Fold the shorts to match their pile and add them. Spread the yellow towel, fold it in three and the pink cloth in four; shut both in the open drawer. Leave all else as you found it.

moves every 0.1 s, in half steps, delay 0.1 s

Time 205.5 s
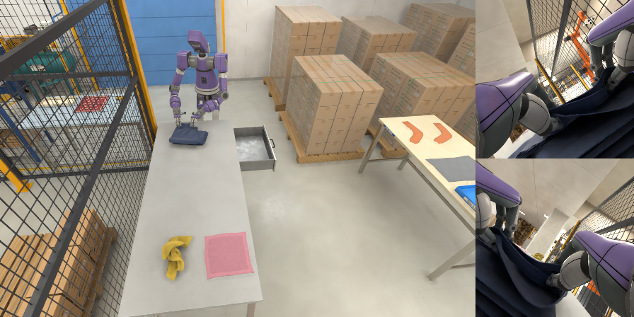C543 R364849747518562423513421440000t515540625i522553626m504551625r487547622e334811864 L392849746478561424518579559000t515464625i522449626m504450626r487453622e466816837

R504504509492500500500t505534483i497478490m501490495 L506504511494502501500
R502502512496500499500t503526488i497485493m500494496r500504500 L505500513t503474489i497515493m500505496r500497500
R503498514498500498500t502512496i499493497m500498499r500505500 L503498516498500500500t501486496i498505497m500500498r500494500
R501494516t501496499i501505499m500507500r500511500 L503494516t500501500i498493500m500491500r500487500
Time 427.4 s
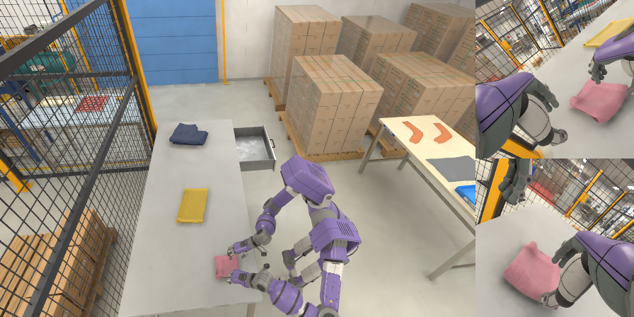C543 R501846415478598497403478489056t514511624i521582625m504582625r487583622e558826489 L502830379486598514593517468042t515482624i521424626m504424626r487424622e595798327

R498538486
R499532490
R501526494
R500518498
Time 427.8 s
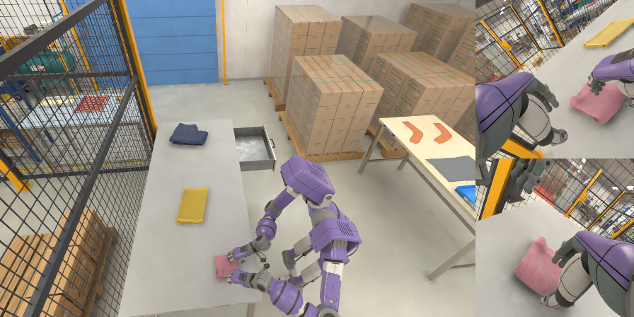C543 R501853412477597498403477490056t515511624i521582625m504582625r487583622e560827486 L502830379486598514593517468042t515482624i521424626m504424626r487424622e595798327

R500510500
hold
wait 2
R500502500
R500506500
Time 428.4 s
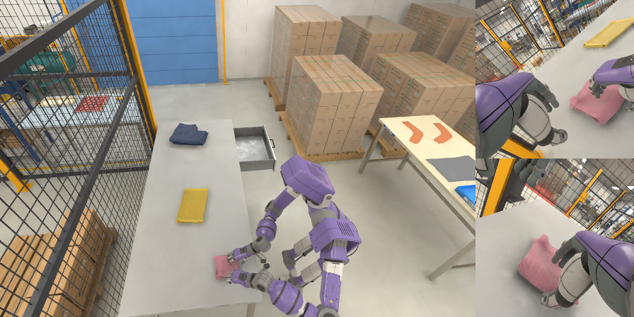C543 R501855412477597497403477490056t515511624i521582625m504582625r487583622e561828486 L502830379486598514593517468042t515482624i521424626m504424626r487424622e595798327

R500510500
R500512500
R500512500
R500512500e496498504
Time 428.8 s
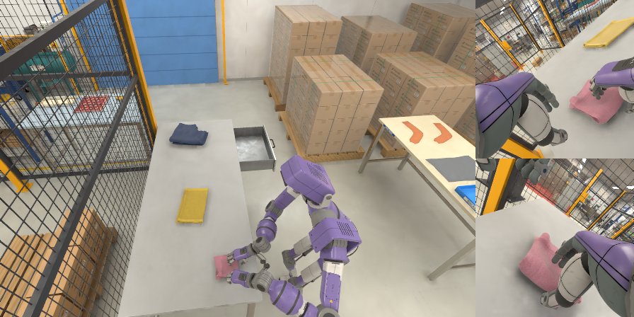C543 R501857412477597497403477490056t515511624i521582625m504582625r487583622e561828486 L502830379486598514593517468042t515482624i521424626m504424626r487424622e595798327

R500512500500500498500
R500512500
R500510498
R502510498
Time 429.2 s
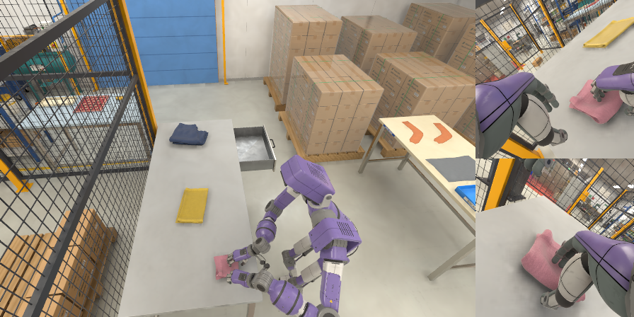C543 R501860412478598498403478490056t515511624i521582625m504582625r487583622e561828487 L502830379486598514593517468042t515482624i521424626m504424626r487424622e595798327

hold
R500500500m501500500
Ri500500501
Rt501500501
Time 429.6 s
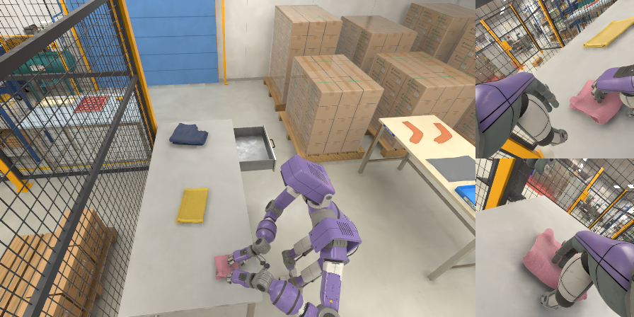C543 R501861412478598498403478490056t514511624i521582625m504583625r487583622e561828487 L502830379486598514593517468042t515482624i521424626m504424626r487424622e595798327

hold
hold
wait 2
R500502500499500508500t500499499i500501499
R502504500498500516500t500500499i500499499m500498500r500498500
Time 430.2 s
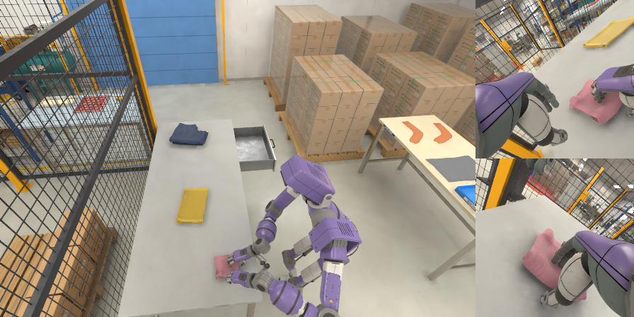C543 R501860412477597497403477490056t515511625i521582626m504583625r487583622e561828487 L502830379486598514593517468042t515482624i521424626m504424626r487424622e595798327

R502506502498500520500t500504499i500498499m500499500r500494500
R500506502498500522500t501513499i500493500m500496500
R496506502500500516500t502522497i500488499m500494499r500495500
Rt502526495i500485498m500491498r500496500
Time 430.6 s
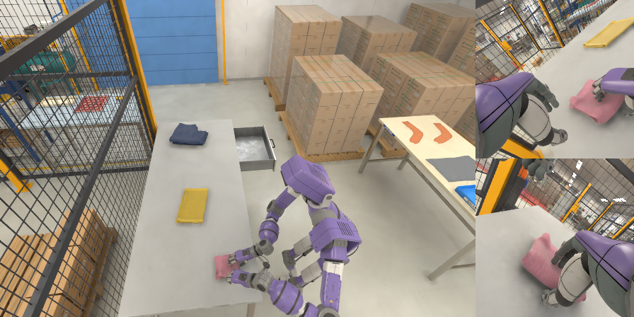C543 R501860412464593496407464490044t515519623i521578625m504580625r487578622e564829488 L502830379486598514593517468042t515482624i521424626m504424626r487424622e595798327

R496500500500500502500i500488498m500491499r500494500
R496500500t500503500i500495500r500493500
R496502500t499496503m500496501r500492500
R496504500t499493503i500500501r500494500
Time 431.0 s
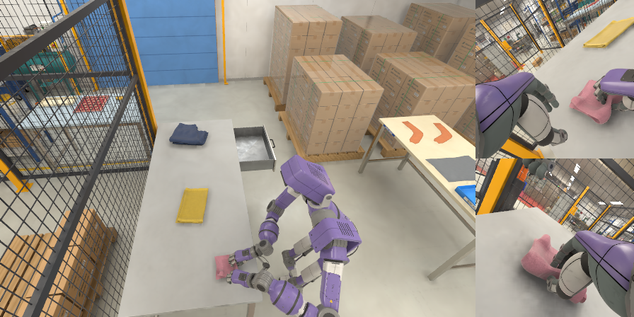C543 R500861412463593496408463490016t517537620i521566624m504570624r487571622e564829488 L502830379486598514593517468042t515482624i521424626m504424626r487424622e595798327

R496504500t499495502m500498501r500495500
R496502500m500498500r500496499
R496500500t500498501r500496499
R494500499
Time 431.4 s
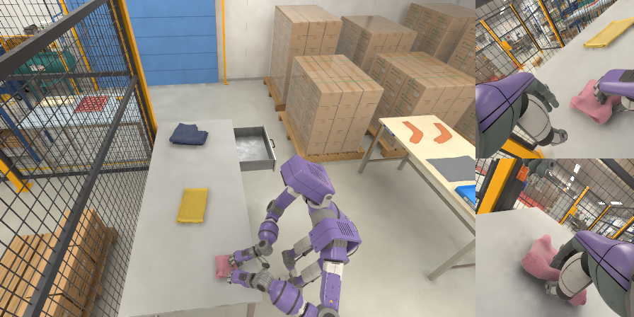C543 R499861411463593496408462490021t516531623i521565624m504568625r487565622e564829488 L502830379486598514593517468042t515482624i521424626m504424626r487424622e595798327

R494502499t500506499i500497500m500497500
R496502500t501514496i500493499m500495499
R496502500t502523491i500487496m500493498r500498500
R496502500t502524490i499485495m500491497r500497500
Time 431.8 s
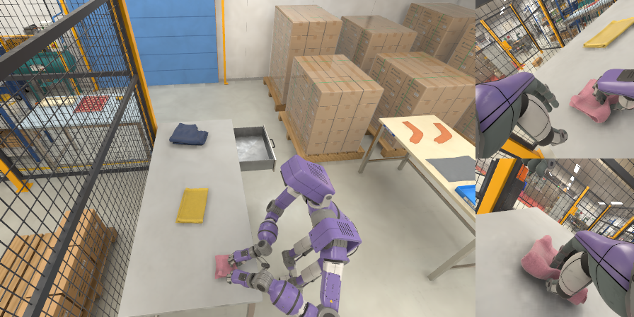C543 R498861411463593496408462490012t516536622i521562624m504565624r487563621e563829488 L502830379486598514593517468042t515482624i521424626m504424626r487424622e595798327

R496502500t502521491i499486495
R496502502t502520491i499486495
R494502501t503521490i500485495m500492498r501497500
hold
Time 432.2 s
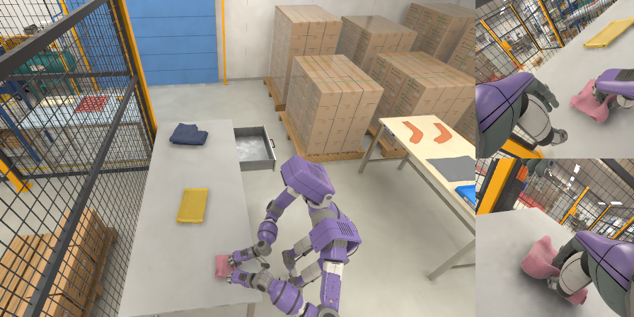C543 R497861411463593496408462490007t516540621i521561624m504563624r487561622e563829488 L502830379486598514593517468042t515482624i521424626m504424626r487424622e595798327

R496504500t503522490r500497500
R496504500i499484494m500492497r500497500
R494502501t502523489m500491497r500497500
Ri499483494r500497499
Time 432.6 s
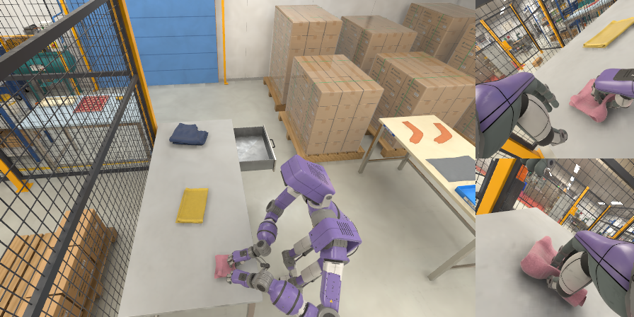C543 R497861411462593496408462490006t516539622i521561624m504561624r487560622e563829487 L502830379486598514593517468042t515482624i521424626m504424626r487424622e595798327

hold
Rt502524489r500497499
Ri498483494m501491497
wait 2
Rt503526488i499482493m500491496r501497500
hold
Rr500496499
hold
